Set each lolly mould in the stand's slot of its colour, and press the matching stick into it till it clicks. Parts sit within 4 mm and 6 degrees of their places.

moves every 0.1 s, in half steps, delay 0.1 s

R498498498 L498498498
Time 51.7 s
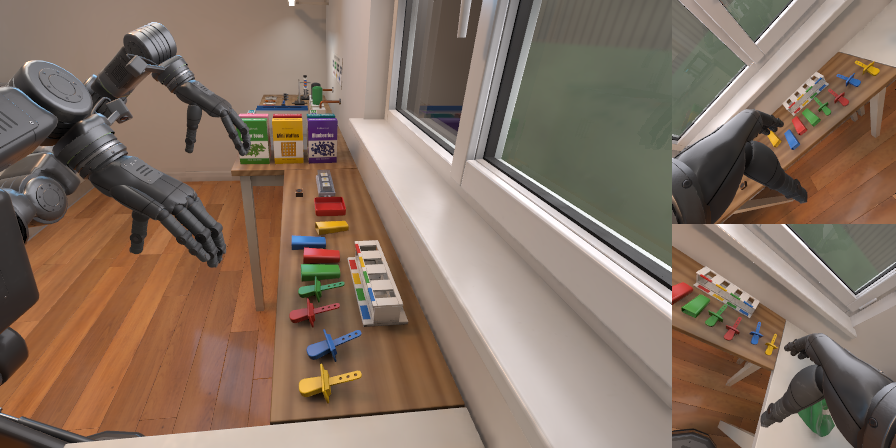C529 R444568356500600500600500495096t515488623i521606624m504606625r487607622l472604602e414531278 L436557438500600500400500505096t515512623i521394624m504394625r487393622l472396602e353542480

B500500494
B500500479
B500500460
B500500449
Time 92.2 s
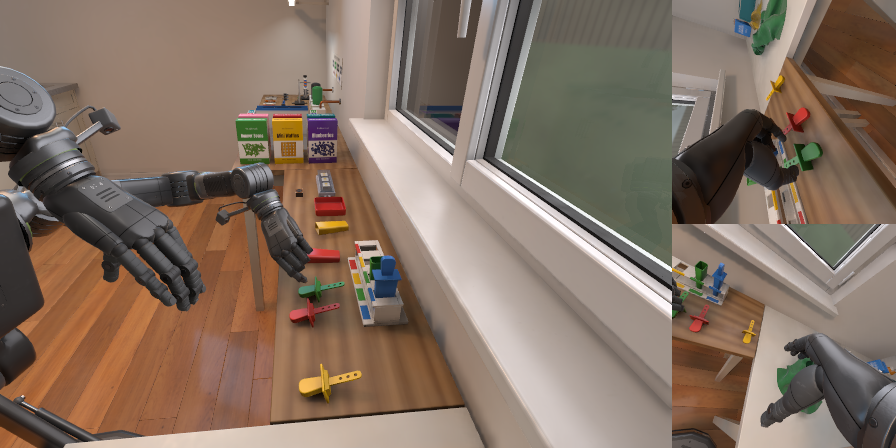C529 R443568338500600500598500478096t515488623i521606624m504606625r487607622l472604602e401531266 L483617408559580506490499599026t515482624i515425625m507457574r490460567l479460559e394596473

L502510500500510488500
hold
hold
hold
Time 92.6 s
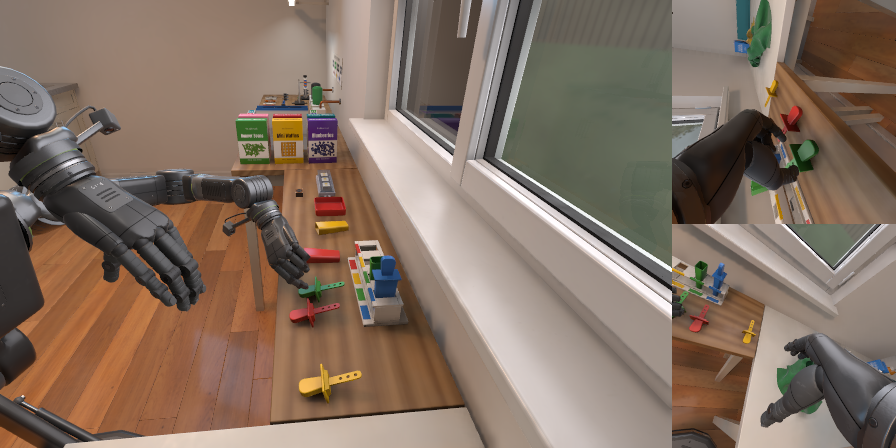C529 R443568338500600500598500478096t515488623i521606624m504606625r487607622l472604602e401531266 L484620408565576502497500600026t515482624i515425625m507457574r490460567l479460559e392595474

L504512497
L510528498500502500500
L512538498
L512534500t500498500i500502500
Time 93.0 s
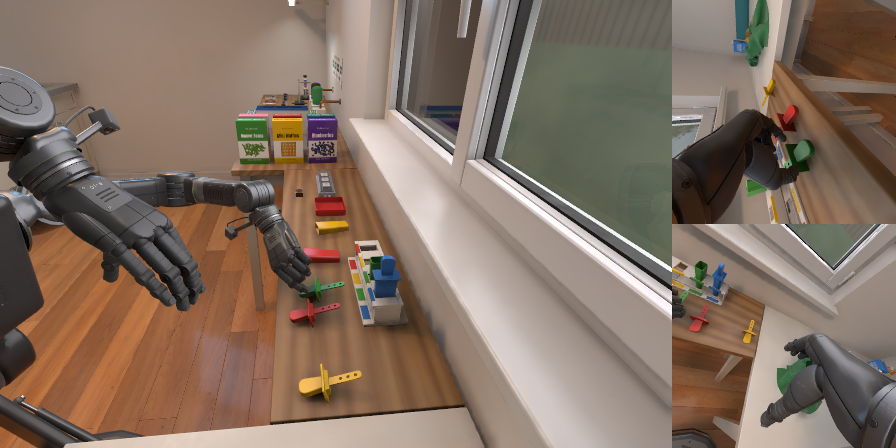C529 R443568338500600500598500478096t515488623i521606624m504606625r487607622l472604602e401531266 L485624408565576502498500600026t515482624i515425625m507457574r490460567l479460559e393598473

L508528500r500500499
L506520499t500493499i500507499m500500499r500500498l500500499
L502510498t500497500i500503500m499500500r500499500l500501500
Lt500495500i500505500r500499500
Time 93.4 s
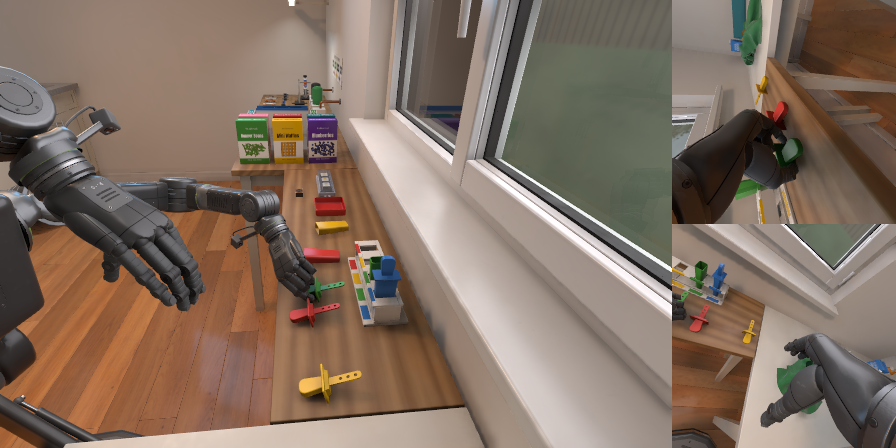C529 R443568338500600500598500478096t515488623i521606624m504606625r487607622l472604602e401531266 L487629408565576502498500600019t515477624i515430625m506457573r490460565l479461559e393601472

Lt500501501i500499501m500500501r500500501
Lt500498500i500503500r500500499
Lt501492498i501509498m500500498r500500498l500499498
Lt500496500i500505500m500499500r500500501l500499500
Lt499498501i499503501m500500501r500500501l500500501
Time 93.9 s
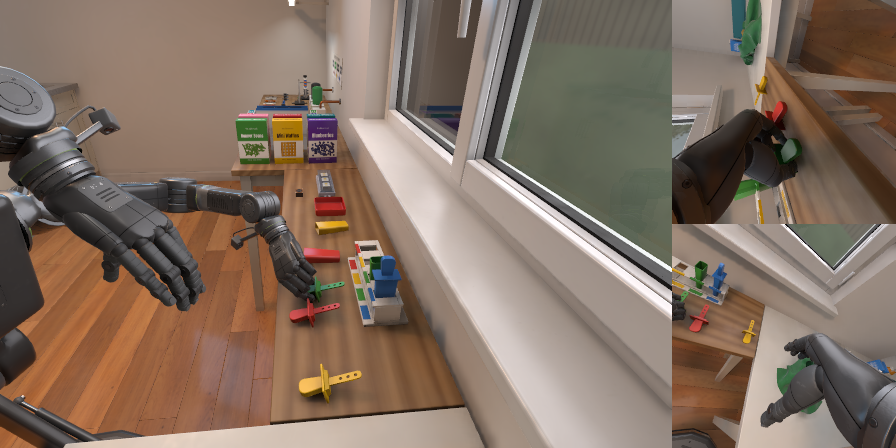C529 R443568338500600500598500478096t515488623i521606624m504606625r487607622l472604602e401531266 L487629408565576502498500600012t516472623i516435624m506457573r490460565l478461558e393601472

Lt500499500i500501500m500500501
Lt500492498i501508497m500500498r500500497l501500498
Lt501486496i502514495m500500497
Lm500500497r500500497l501499497
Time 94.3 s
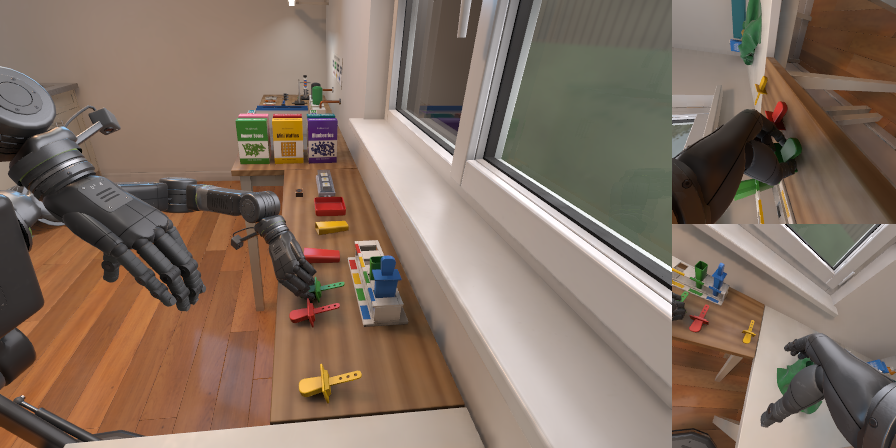C529 R443568338500600500598500478096t515488623i521606624m504606625r487607622l472604602e401531266 L487629408565576502498500600010t515472624i516436625m506456573r490460564l479461558e393601472

Lt502484496i502514496m500500497r500500497l501500498
Lm500500497r500500497l500500498
Lm500500497r500500497l500500498
Li502515495m500500497r500500497l500500498
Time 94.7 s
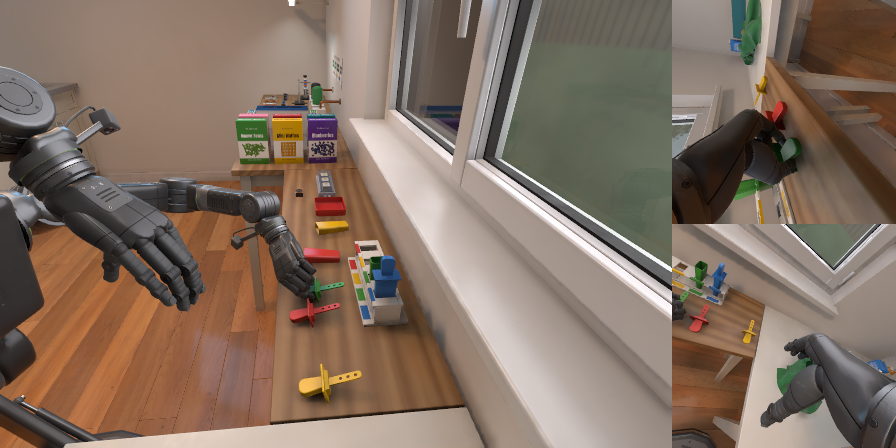C529 R443568338500600500598500478096t515488623i521606624m504606625r487607622l472604602e401531266 L487629408565576502498500600009t515470624i516436625m506456569r490460561l479460555e393601472

hold
Lt501486496m500500497r500499497l500499498
L500490498499496506500
L500478498499488515500
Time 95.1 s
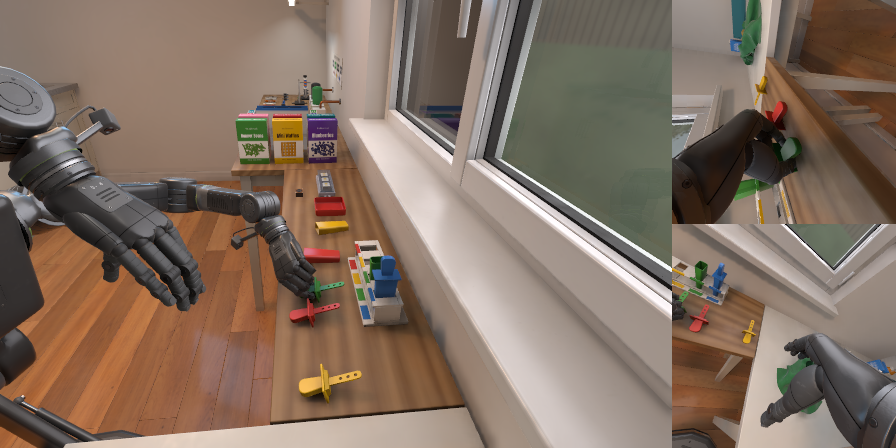C529 R443568338500600500598500478096t515488623i521606624m504606625r487607622l472604602e401531266 L487629408565576502497500600009t515470624i515436625m507456565r490459558l479460553e394601472

L504464497495478525500m500499498r499499499l500499499
L507452497492468534500
L511442496487462539500
L514438497485460541500r500498499
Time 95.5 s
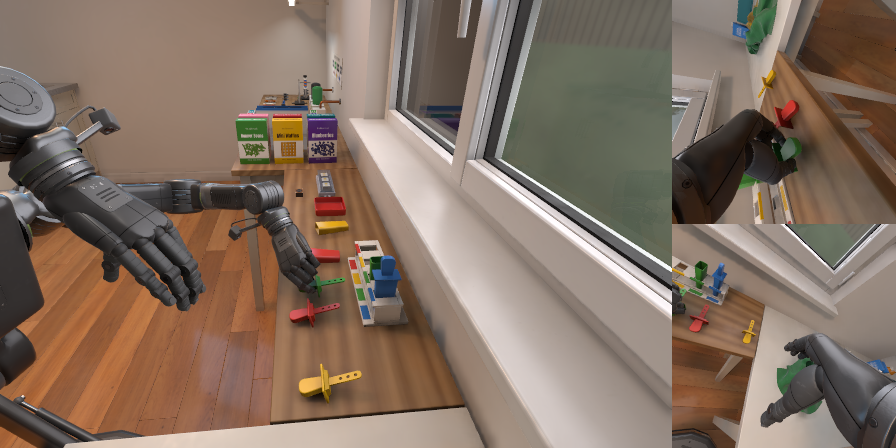C529 R443568338500600500598500478096t515488623i521606624m504606625r487607622l472604602e401531266 L488623408549587508481502598010t515470624i515436625m507455563r490458556l478459551e402601467

L516442499483462540500
L518444501479462539500
L520444500477462537500
L525444501474462535500
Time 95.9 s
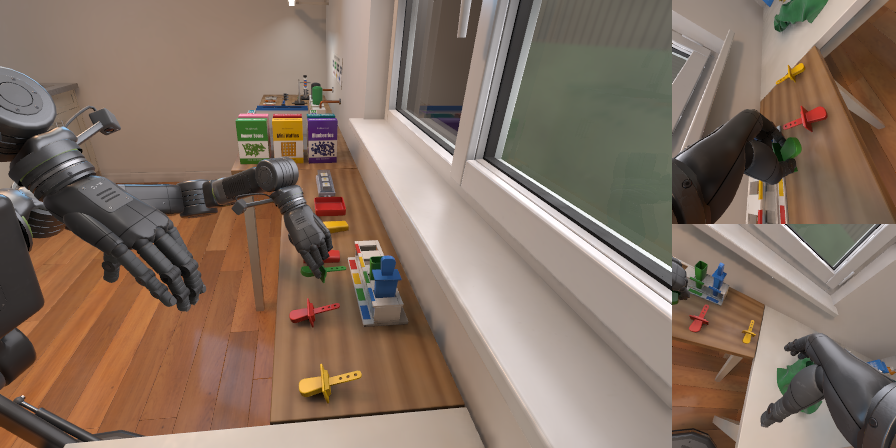C529 R443568338500600500598500478096t515488623i521606624m504606625r487607622l472604602e401531266 L490612408522598505455505589010t515470624i515436625m507455563r490457556l478458551e412599460

L527446501472462534500
L527450503469462532500
L529452505469464528500
L529452505466464527500
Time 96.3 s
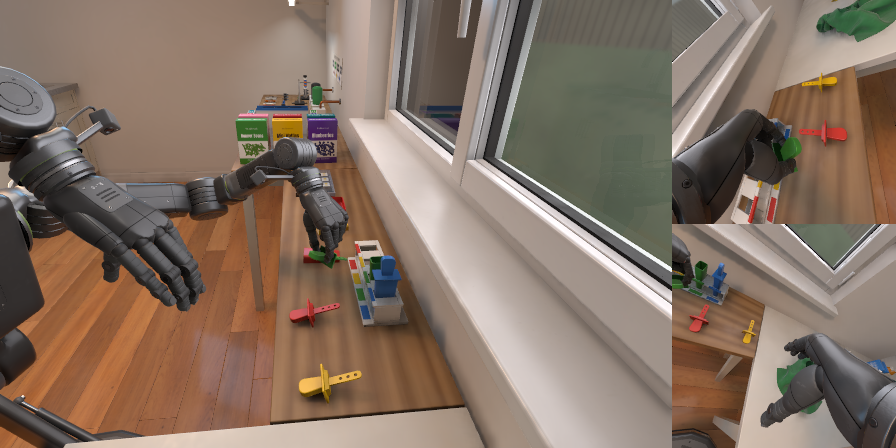C529 R443568338500600500598500478096t515488623i521606624m504606625r487607622l472604602e401531266 L495603408499599489433508574010t515470624i515436625m507455563r490457556l478458551e420595454

L531454504464464523500
L531454504463464521500
L531458504461466518500
L534458506460464516500
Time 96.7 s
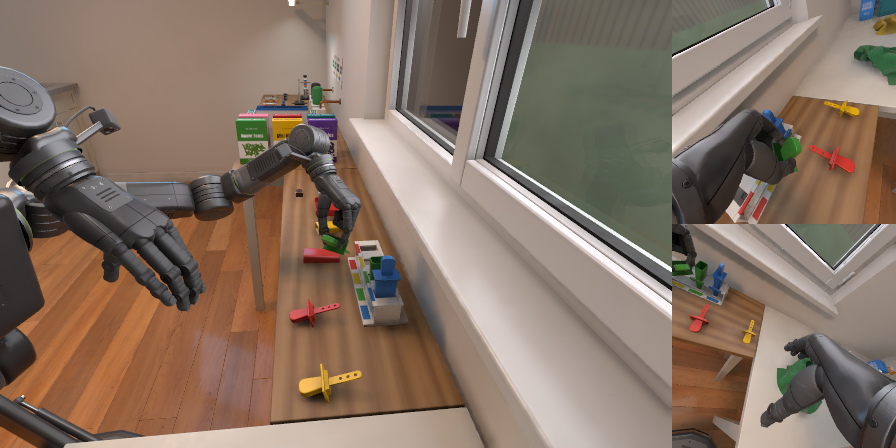C529 R443568338500600500598500478096t515488623i521606624m504606625r487607622l472604602e401531266 L501594408488592463416510553010t515470624i515436625m507455563r490457556l478458551e423593451

L536464505458464514500
L535464503457466510500
L536470505457466508500
L538472505458466504500
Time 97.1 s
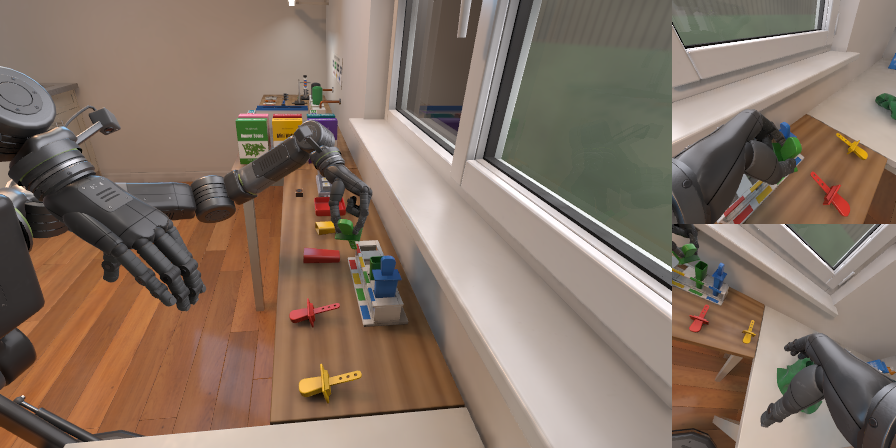C529 R443568338500600500598500478096t515488623i521606624m504606625r487607622l472604602e401531266 L509586408492577436405514528010t515470624i515436625m507455563r490457556l478458551e424595450

L542482504458466502500
L544494504457468498500e487536498
L537508503461470497500
L527516503469476496500
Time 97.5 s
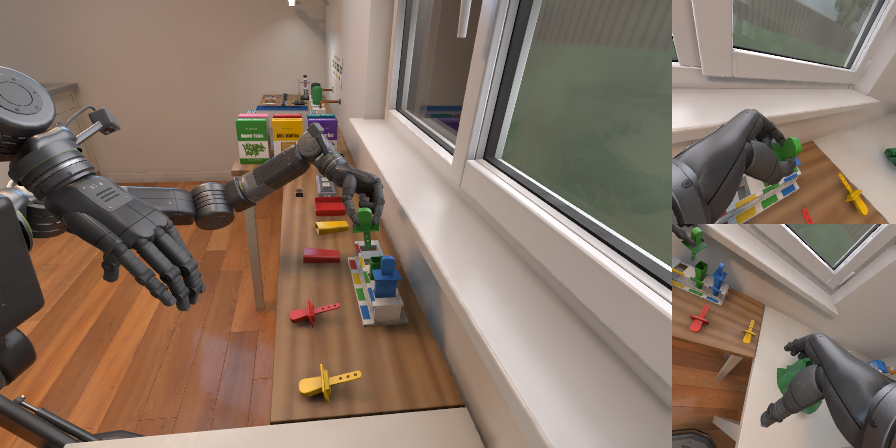C529 R443568338500600500598500478096t515488623i521606624m504606625r487607622l472604602e401531266 L518583408507555417401516502010t515470624i515436625m507455563r490457556l478458551e422601449

L515514501479482496500
hold
L498500498496496499500
hold
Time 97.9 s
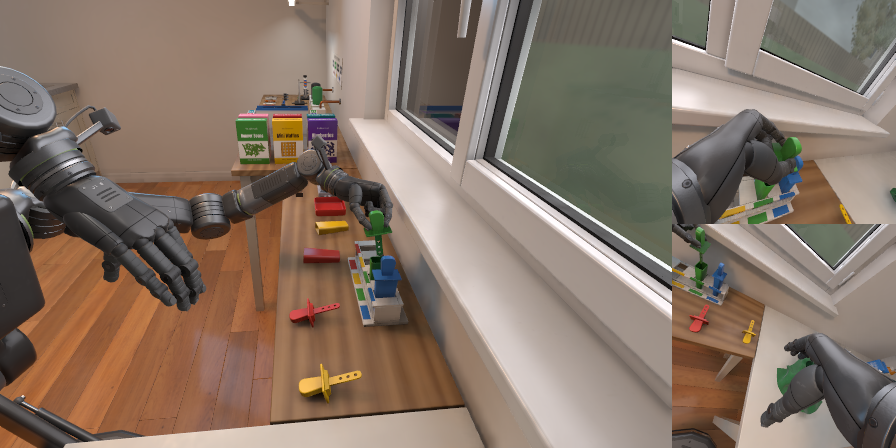C529 R443568338500600500598500478096t515488623i521606624m504606625r487607622l472604602e401531266 L522586408517544412402517490010t515470624i515436625m507455563r490457556l478458551e420606449

L498498498
L498498498
L500510498502502500500
L504524497502504502500
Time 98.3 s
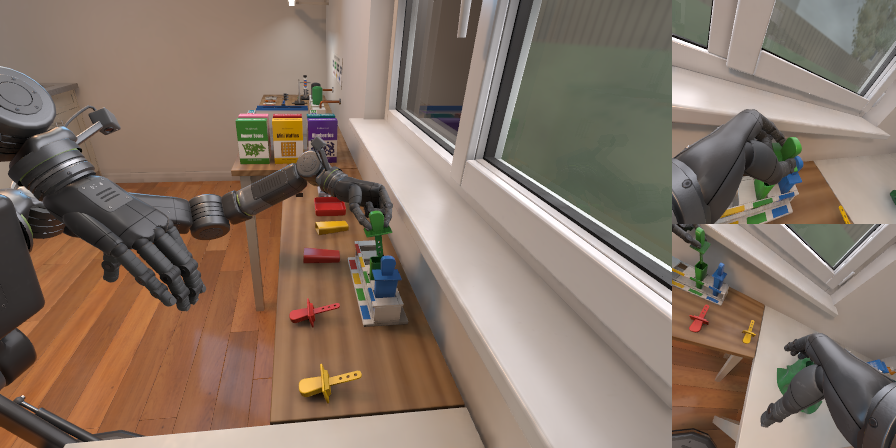C529 R443568338500600500598500478096t515488623i521606624m504606625r487607622l472604602e401531266 L522586408517543411402517489010t515470624i515436625m507455563r490457556l478458551e420606449

L508540499501502506500
L512550500500500510500
L515554501498500521500
L515546501497500527500
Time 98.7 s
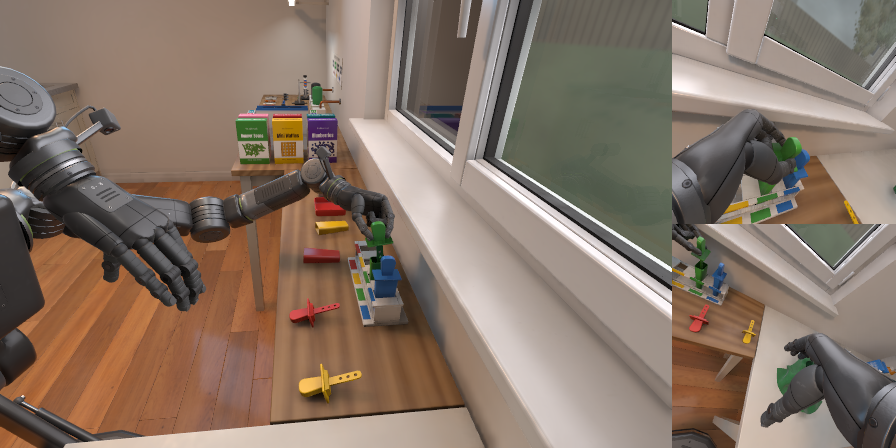C529 R443568338500600500598500478096t515488623i521606624m504606625r487607622l472604602e401531266 L524595409514544411401512490010t515470624i515436625m507455563r490457556l478458551e421607447

L508536499498500523500t500485495
L502532498
L500532498
L498530498
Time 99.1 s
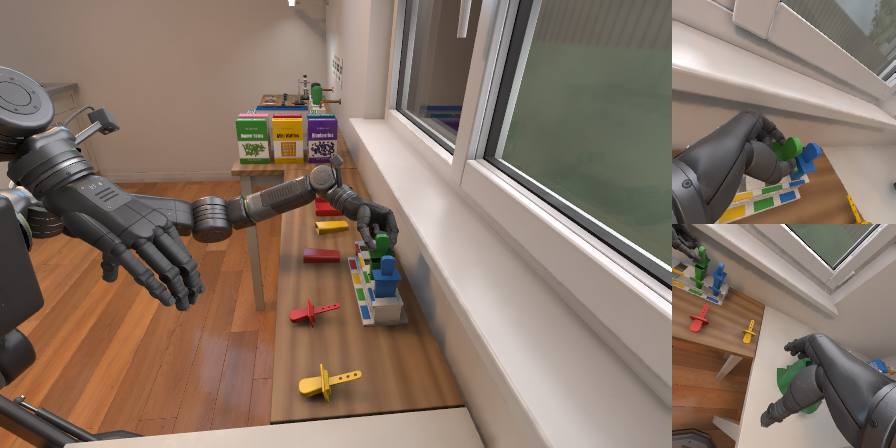C529 R443568338500600500598500478096t515488623i521606624m504606625r487607622l472604602e401531266 L525601409509544411400500491010t516470624i515436625m507455563r490457556l478458551e423606445

L498528498
L498524498
L498518498
hold
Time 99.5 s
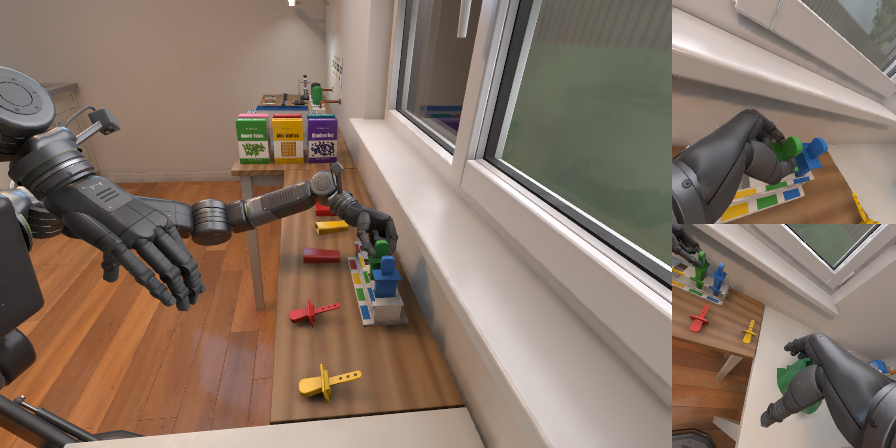C529 R443568338500600500598500478096t515488623i521606624m504606625r487607622l472604602e401531266 L525604409509544411400501490009t517470624i515437624m507455563r490457556l478458551e422607445

hold
L497506496t498489497i502511497
L497498496t499496499i500504499
L497492496t500501500i500499500
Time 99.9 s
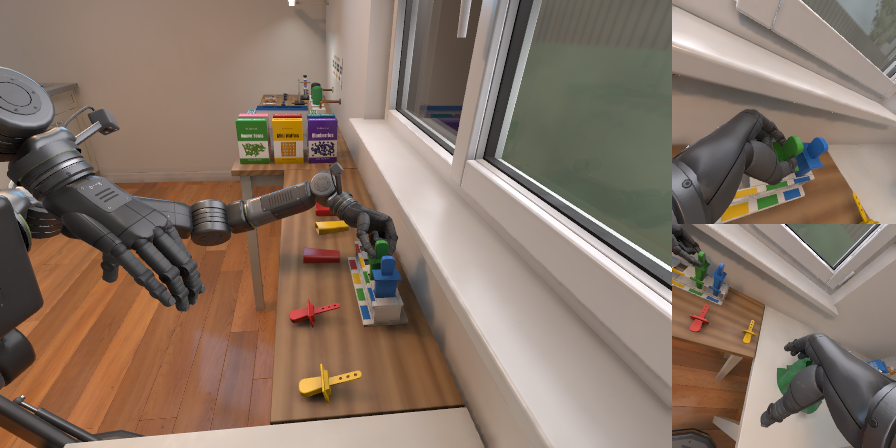C529 R443568338500600500598500478096t515488623i521606624m504606625r487607622l472604602e401532266 L525604409509544411400501490010t517471624i516437625m507455563r490457556l478458551e422607445

L497488496t500501500i500499500
Lt500501500i500498500
L496490499500500500500t500502500i500498500
Lt500506500i500494500m500500502r500501501l500501501
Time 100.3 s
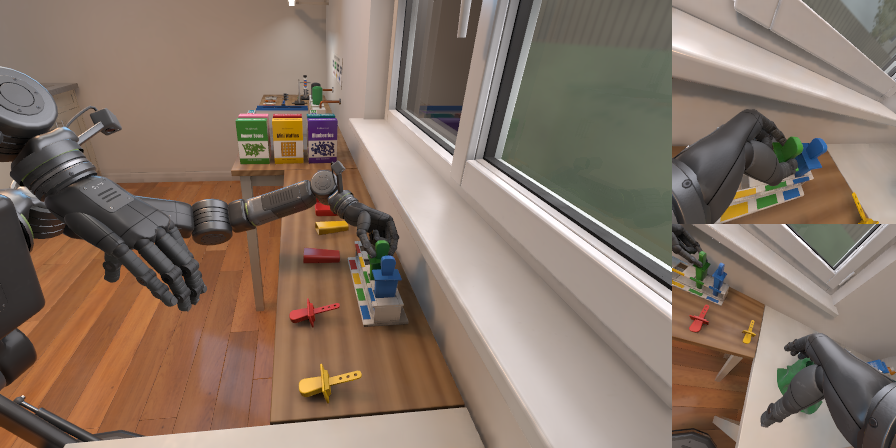C529 R443568338500600500598500478096t515488623i521606624m504606625r487607622l472604602e401531266 L525603409508545411400500491013t517473624i516434625m507455563r490457556l478458551e422607445

Lt499508500i500492500m500501506r500501502l500501504
Lt498506500m500500506r500502506l500501503
Lm500500506r500501504l501502503
Lt499502501i499498501m500500505r500503504l501502503
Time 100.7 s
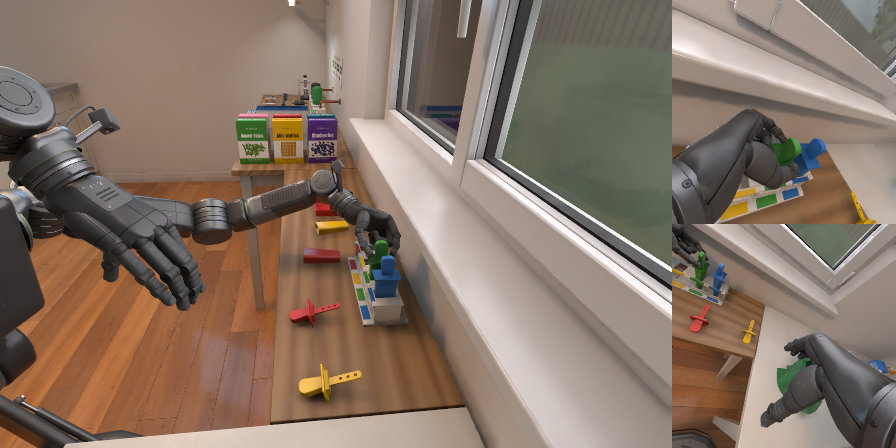C529 R443568338500600500598500478096t515488623i521606624m504606625r487607622l472604602e401531266 L525603409508544411400500491024t516480624i516426625m507456569r490459560l478460554e422607445

L493496507506504499500t499506501i499494501m500501504r500502504l501501503
L484492521515512501500t500510500i500490500
L471486542527522501500m500500501l500500502
L459480561538532499500r500499501
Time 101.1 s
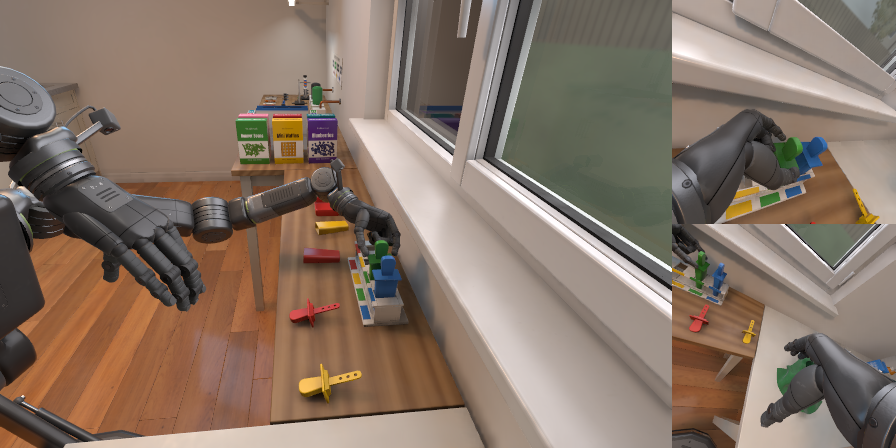C529 R443568338500600500598500478096t515488623i521606624m504606625r487607622l472604602e401531266 L524603412504550413400500495036t515488624i515418625m507457573r490461564l479461558e423603446

L450476571546538497500t500502500r500499501
L447474573548540495500r500499501l500499501
L446474569548540493500
L446476569547540489500
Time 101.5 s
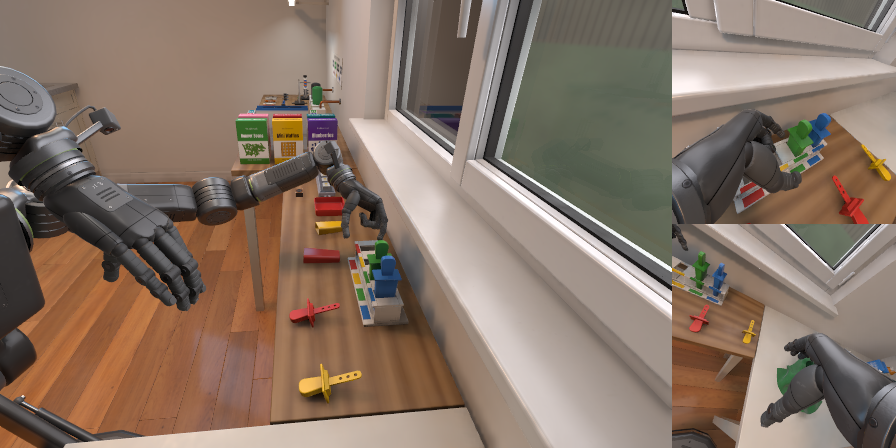C529 R443568338500600500598500478096t515488623i521606624m504606625r487607622l472604602e401531266 L514600426486573433402500520040t515491624i515415625m507456574r490460566l478461559e426589449

L444476570546540485500
L442480572546540483500
L442482572545542479500
L444486572543540478500
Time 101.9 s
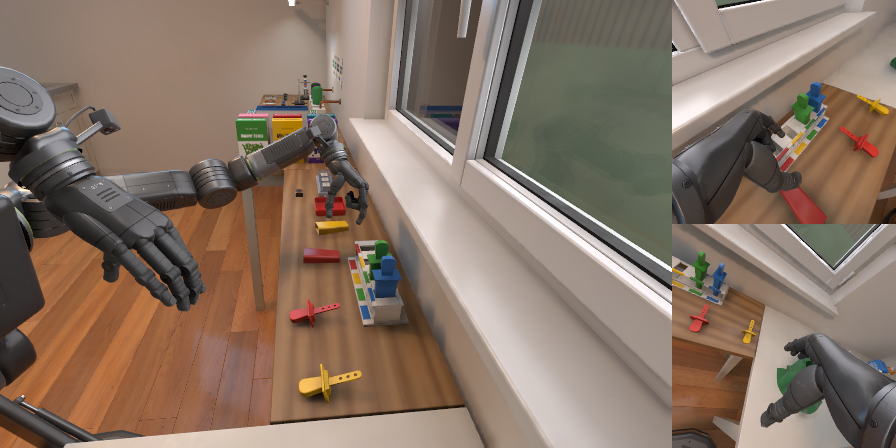C529 R443568338500600500598500478096t515488623i521606624m504606625r487607622l472604602e401531266 L504597442481591463411500546040t515491624i515415625m507456574r490460566l478461560e423582454

L444490572540540474500
L442496572537540471500
L443504574535540469500e439506554
L445514576532540467500
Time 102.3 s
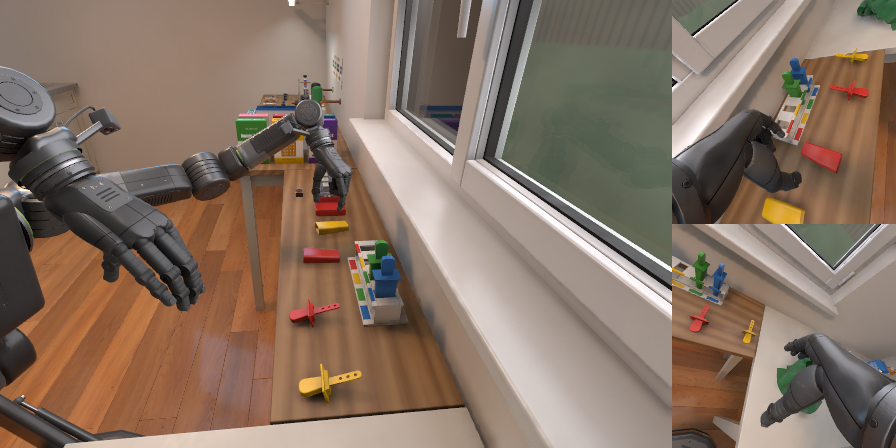C529 R443568338500600500598500478096t515488623i521606624m504606625r487607622l472604602e401531266 L494596458493600493427500568040t515491624i515415625m507456574r490460566l478461560e414583463

L453530574530540466500
L460548567527540462500
L472564556525540461500
L485574541523540459500
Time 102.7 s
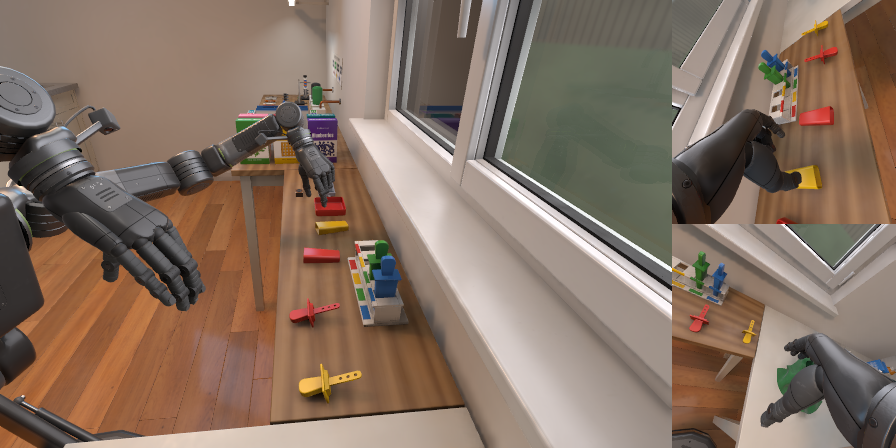C529 R443568338500600500598500478096t515488623i521606624m504606625r487607622l472604602e401531266 L487604473519598511448500585040t515491624i515415625m507456574r490460566l478461560e397585474

L497574527519536462500
L501568516514530467500e449486520
L502548510510520478500e472486512
L501524504506510489500e489494504
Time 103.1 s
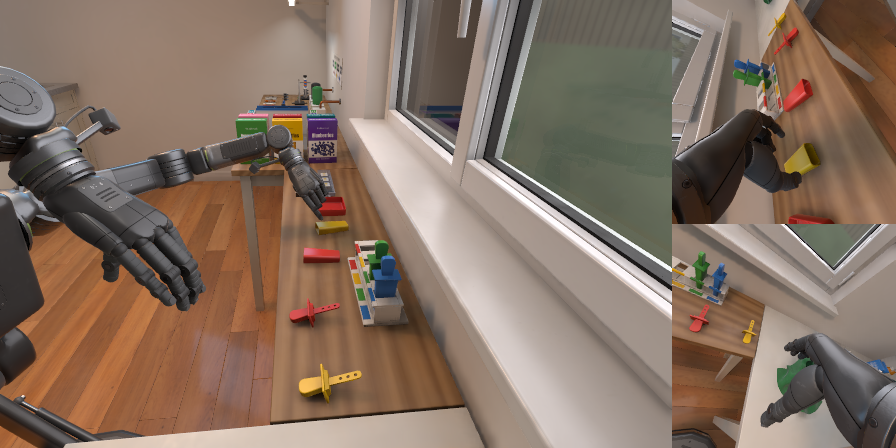C529 R443568338500600500598500478096t515488623i521606624m504606625r487607622l472604602e401531266 L487617478544588515468500595040t515491624i515415625m507456574r490460566l478461560e387583478

hold
hold
hold
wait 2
L500514498498500500500
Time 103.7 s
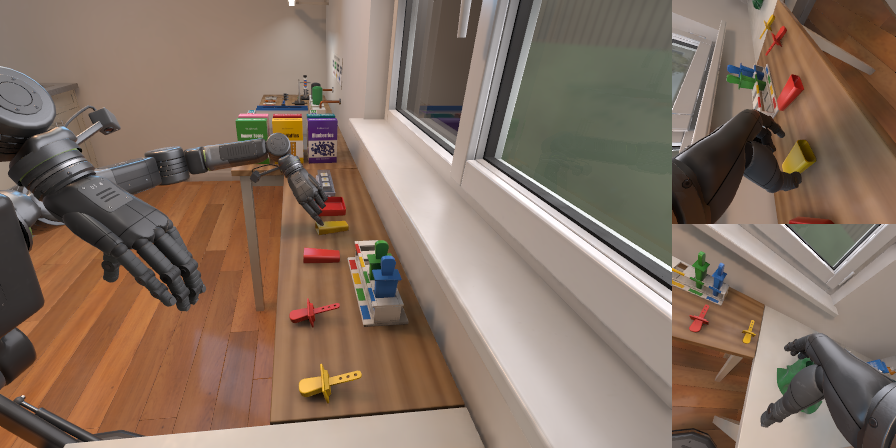C529 R443568338500600500598500478096t515488623i521606624m504606625r487607622l472604602e401531266 L488619479547587515471499596040t515491624i515415625m507456574r490460566l478461560e387582479

L502530498
L506540499
L506534501500500498500t500497500i500503500
L506526501i500504500l501500500
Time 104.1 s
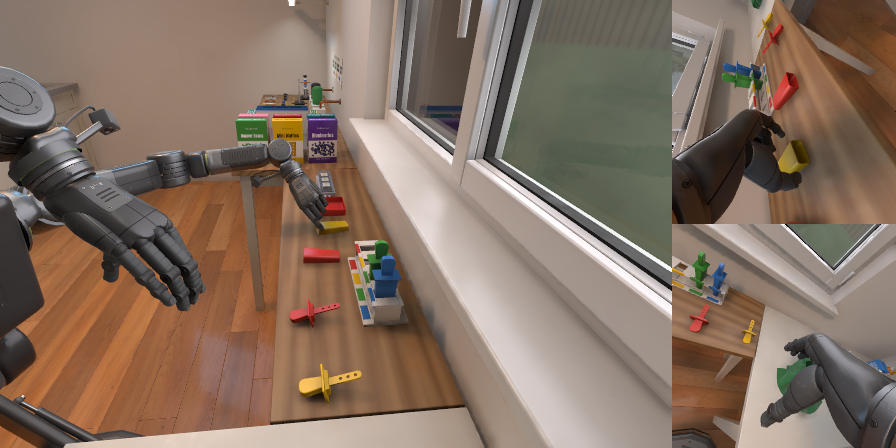C529 R443568338500600500598500478096t515488623i521606624m504606625r487607622l472604602e401531266 L489625479547587514471500596040t515491624i515416625m507456574r490460566l478461560e388586478

L502520500t500492500i500508500m500500498r500500498l501500498
Lt499500500i500501500m500500501r500500501l501500500
L498502498t500496500i500504500m499500500r499500500
Lt500501500i500498500m500500501r500500501l500500501
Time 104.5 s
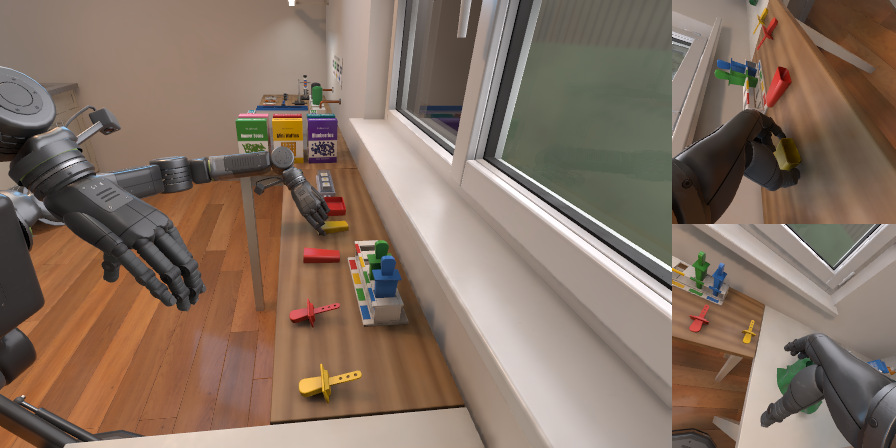C529 R443568338500600500598500478096t515488623i521606624m504606625r487607622l472604602e401531266 L490629479548587514471501596033t515487624i515421625m507456574r490460566l479461559e389588477

Lt500496500i499505500
Lt500496500i500505500
Lt500495500
Lt500496500i500505500
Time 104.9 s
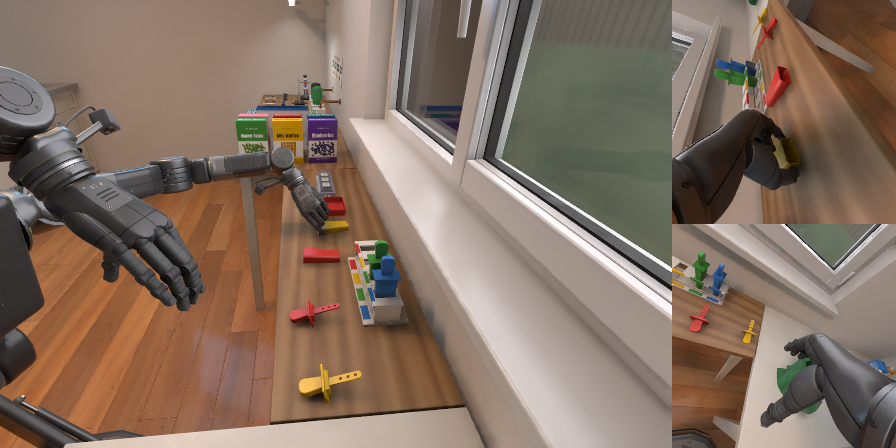C529 R443568338500600500598500478096t515488623i521606624m504606625r487607622l472604602e401531266 L490629479548587514471501596027t515483625i515426625m507456574r490460566l479461560e389588477

Li500503500
Lt501493499i501508499m500500498r500500498l500500498
Lt501489498i502511498m500500497r500500497
Li501511498m500500497r500500497l501500497
Lt501488498i501512498m500500497r500500497
Lm500500497r500500497l501499498
Lm500500497r500500497l500500498
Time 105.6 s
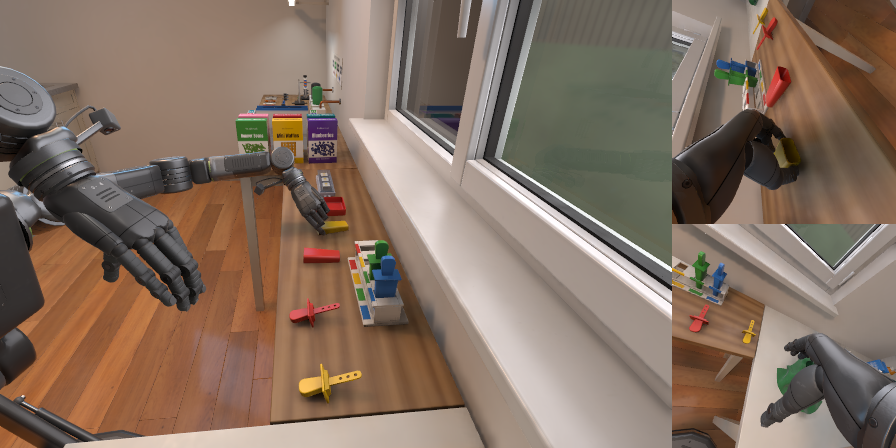C529 R443568338500600500598500478096t515488623i521606624m504606625r487607622l472604602e401531266 L490629479548587514471501596025t515482624i515427625m507456569r490460561l479460556e389588477

hold
Lm500500497r500500497l500500498
L498494498500498502500
L499478496496492509500t500488498m500500497r500499498l500499498
L503460493491484518500
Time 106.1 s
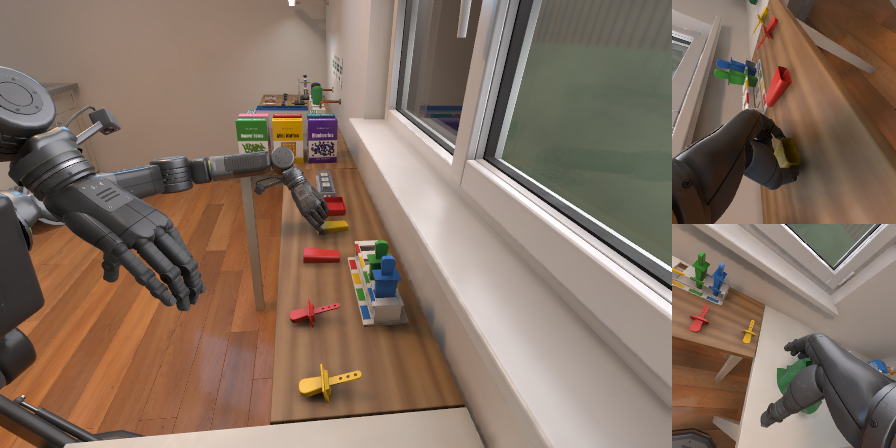C529 R443568338500600500598500478096t515488623i521606624m504606625r487607622l472604602e401531266 L490628479546588514469501595025t515482624i515427625m507456565r490460558l479460553e390588477

L510438486485474527500
L514424477480466532500m500499499r499499499l500499499
L520422464474462535500
L522428455472460536500
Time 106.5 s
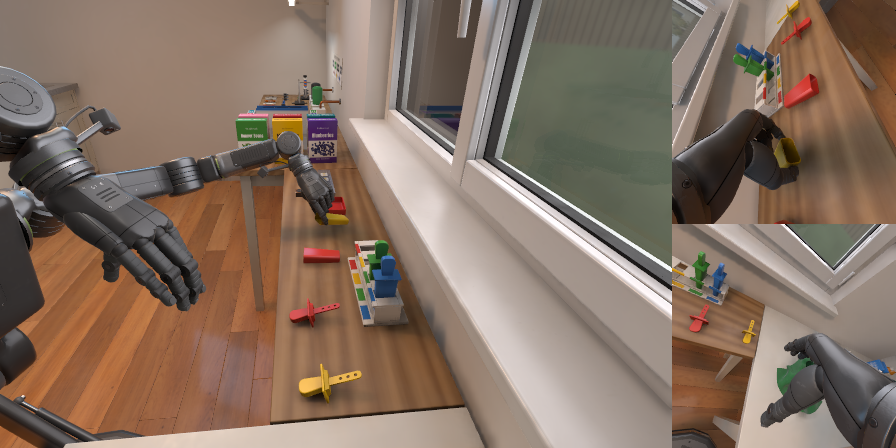C529 R443568338500600500598500478096t515488623i521606624m504606625r487607622l472604602e401531266 L492616475524597509449504586026t515482624i515427625m507456563r490459557l478459552e400588472

L524436446470462534500t501488498m500499499r500499499
L528440444469462530500
L529448439466462527500
L529452438464462525500
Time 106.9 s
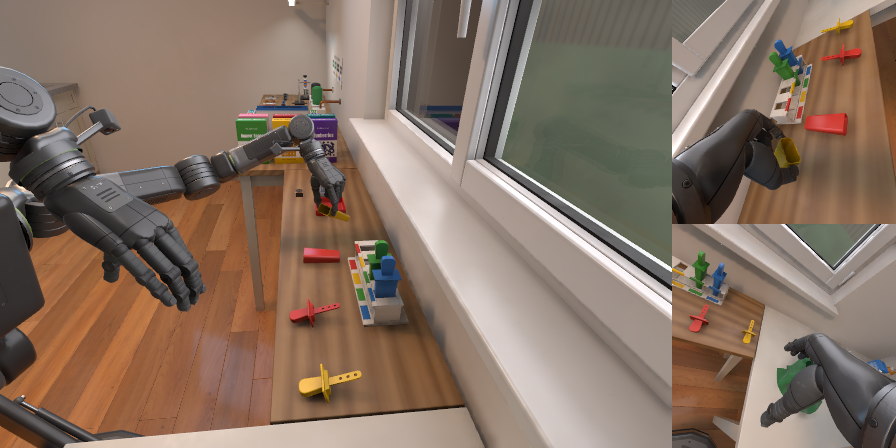C529 R443568338500600500598500478096t515488623i521606624m504606625r487607622l472604602e401531266 L497605464502600492428507569026t515482624i515427625m507455562r490458556l478458551e412585464

L528458436462464524500
L528462436461464520500
L528466434459464518500
L528468434458464514500
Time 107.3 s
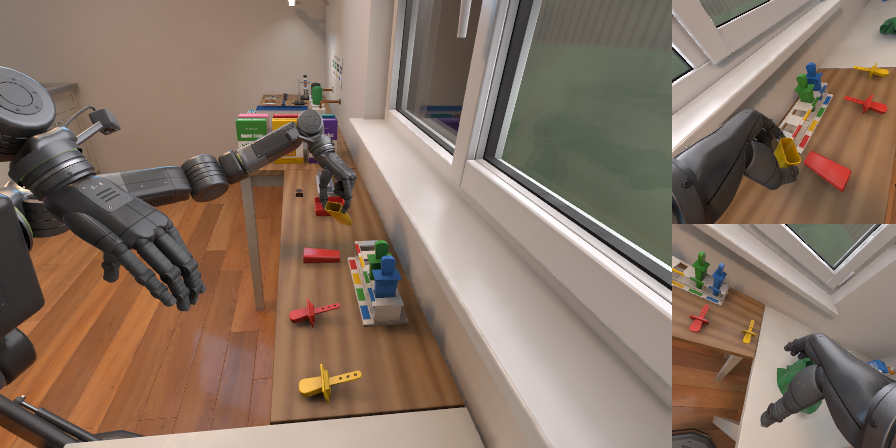C529 R443568338500600500598500478096t515488623i521606624m504606625r487607622l472604602e401531266 L502598450492593465412510547026t515482624i515427625m507455562r490458556l478458551e418584459

L528472432458466512500
L528474432457466508500
L530480431454466507500e487536505
L532484431456466502500e483540505
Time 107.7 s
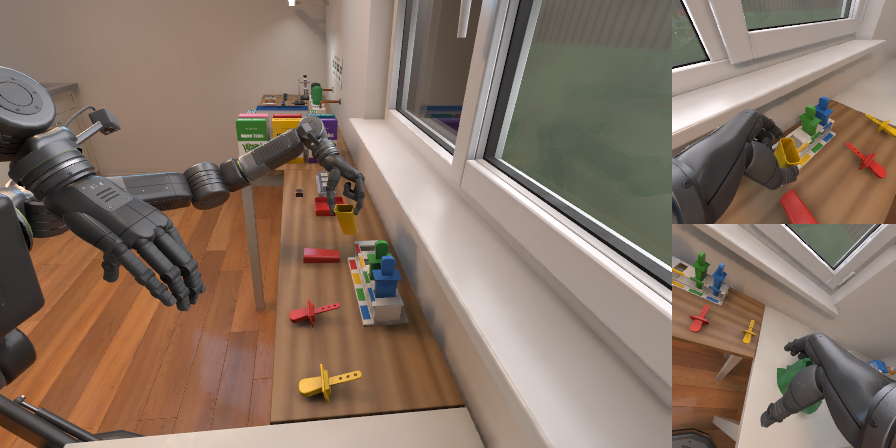C529 R443568338500600500598500478096t515488623i521606624m504606625r487607622l472604602e401531266 L508593436497579438403514522026t515482624i515427625m507455562r490458556l478458551e417590459

L536492434455466500500
L539500438456466496500
L536516456462472495500
L528522476471478495500
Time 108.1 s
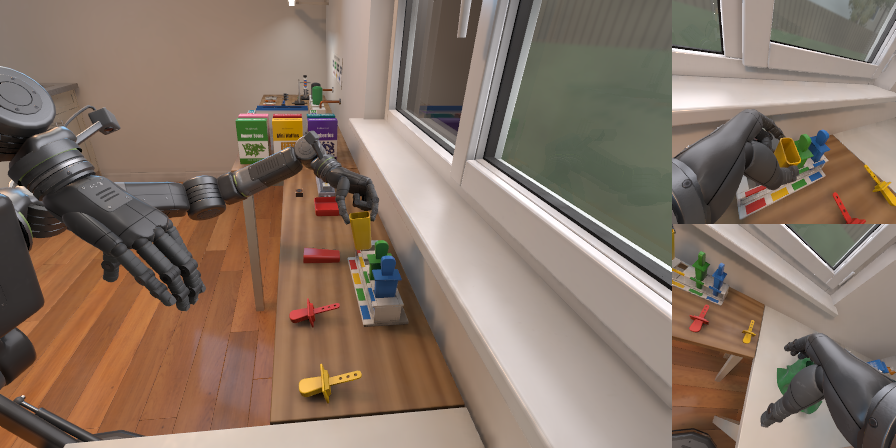C529 R443568338500600500598500478096t515488623i521606624m504606625r487607622l472604602e401531266 L517592424513558420402517496026t515482624i515427625m507455562r490458556l478458551e414599458

L517516493483488497500
hold
hold
L495496497500500500500
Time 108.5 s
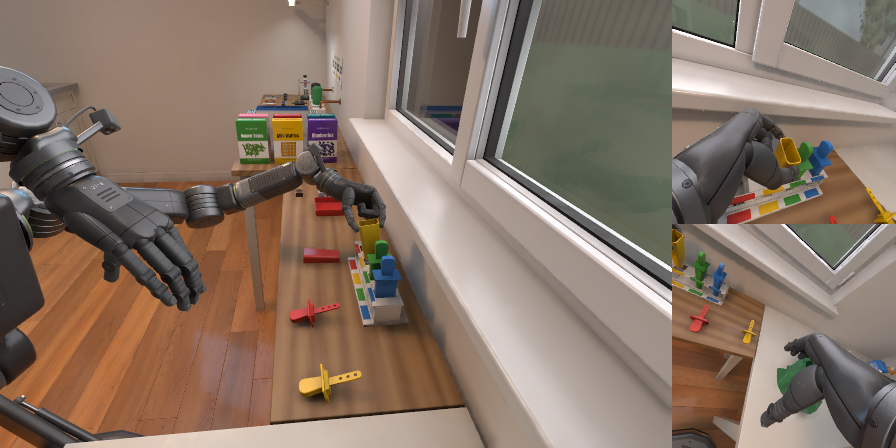C529 R443568338500600500598500478096t515488623i521606624m504606625r487607622l472604602e401531266 L519595423518552416402517490026t515482624i515427625m507455562r490458556l478458551e414602457

hold
L498498498
L500502500
L502510498502502500500
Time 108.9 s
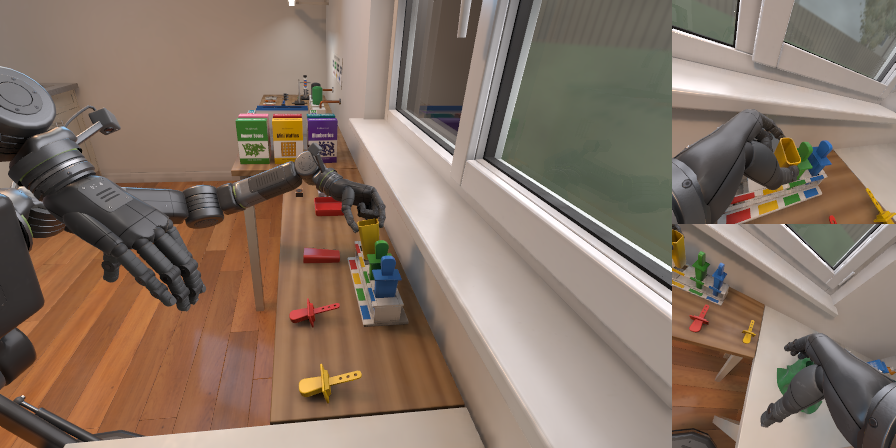C529 R443568338500600500598500478096t515488623i521606624m504606625r487607622l472604602e401531266 L519595423518552416402517490026t515482624i515427625m507455562r490458556l478458551e414603457

L506520499502502502500
L512530500502502510500
L518538501499500518500
L518540501498500523500
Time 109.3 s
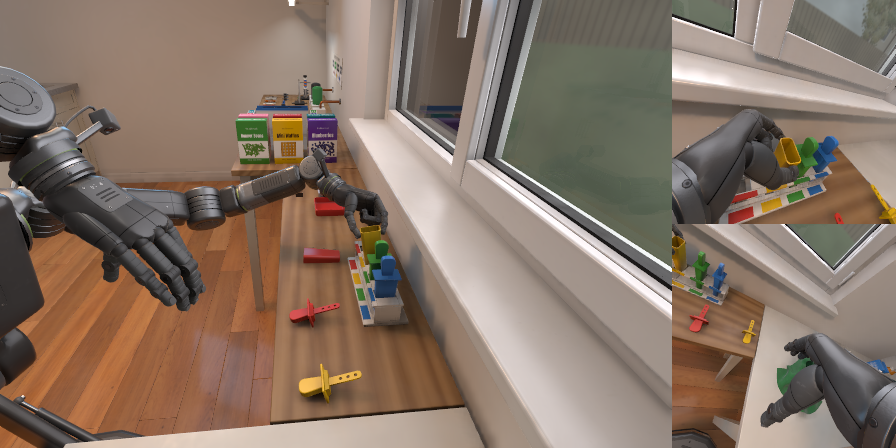C529 R443568338500600500598500478096t515488623i521606624m504606625r487607622l472604602e401531266 L522601423514553416401511491026t515482624i515427625m507455562r490458556l478458551e417602454

L514540499498500521500
L506534499498500513500
L502526498499500506500
L498516500
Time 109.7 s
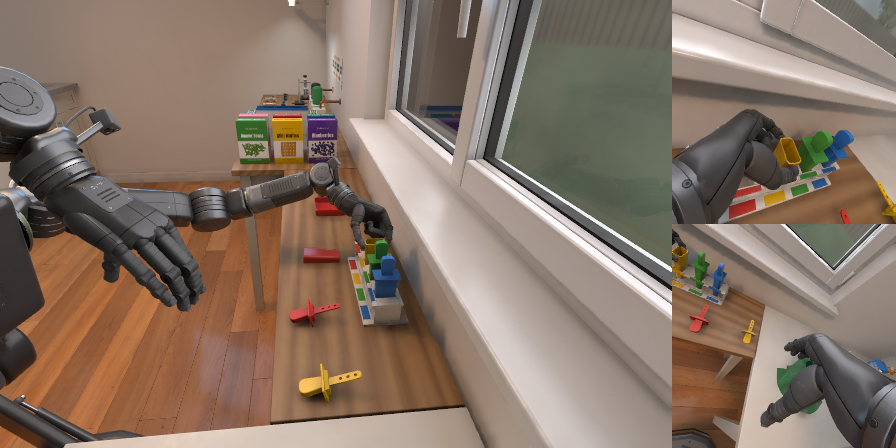C529 R443568338500600500598500478096t515488623i521606624m504606625r487607622l472604602e401531266 L524609423508553416400501491026t515482624i515427625m507455562r490458556l478458551e420602451

L498508500
hold
hold
Lt501491499i501509498
Lt500497500i500503500
